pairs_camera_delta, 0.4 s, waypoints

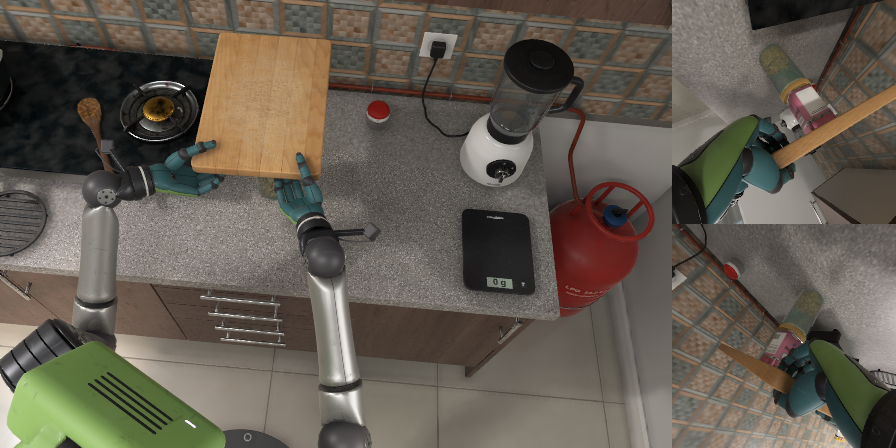R -72 -124 1098, -24 -97 3, -19 8 98, 22, tips 15 30 122, 22 66 125, 5 69 125, -12 67 121, -28 64 109. L -237 -148 1104, 83 -54 -15, -35 -29 -89, 22, tips 16 -32 122, 21 -68 125, 5 -69 125, -12 -67 121, -28 -64 109. Camera 1232, 4 -47 -88

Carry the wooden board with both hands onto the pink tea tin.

R: position x=+0 y=+5 z=+7 rotation rx=+2.2 ry=-1.2 rz=+0.7 grip=-15 thumb thumb_x=+3 thumb_y=+27 thumb_z=-9 index index_x=-2 index_y=-26 index_z=-10 middle middle_x=+0 middle_y=-17 middle_z=-7 ring ring_x=+0 ring_y=-7 ring_z=-2 little little_x=+0 little_y=+0 little_z=+0 | L: position x=+0 y=+4 z=+7 rotation rx=-0.2 ry=+1.6 rz=-0.8 grip=-15 thumb thumb_x=+3 thumb_y=-24 thumb_z=-8 index index_x=-1 index_y=+23 index_z=-8 middle middle_x=+0 middle_y=+19 middle_z=-8 ring ring_x=+1 ring_y=+8 ring_z=-3 little little_x=+0 little_y=+0 little_z=+0
